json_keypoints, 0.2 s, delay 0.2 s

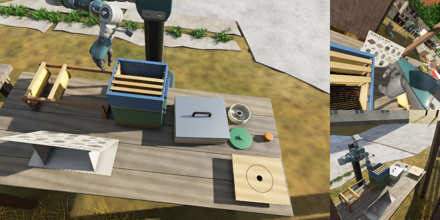R 542 -144 347, 0 1 -100, 89 -45 0, 10, tips 15 29 124, 16 65 125, 6 43 71, -10 41 65, -22 40 58. Base. Camera 1139 140 1052, -50 0 -87, -9 99 5
{"arm": {"points": [542.1, -144.9, 467.2, 528.9, -137.5, 347.2, 555.4, -150.9, 347.1], "thumb": [15.4, 29.2, 123.9], "index": [15.6, 64.7, 125.3], "middle": [6.1, 42.9, 70.7], "ring": [-10.1, 41.0, 64.6], "little": [-22.0, 39.8, 58.1]}, "base": [0.0, 0.0, 0.000]}

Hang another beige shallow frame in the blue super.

{"arm": {"points": [531.5, -256.2, 429.6, 522.0, -245.1, 309.5, 541.2, -267.9, 309.6], "thumb": [15.4, 29.0, 123.9], "index": [15.5, 64.5, 125.2], "middle": [6.1, 42.7, 73.4], "ring": [-10.1, 40.8, 66.3], "little": [-21.5, 38.8, 59.7]}}
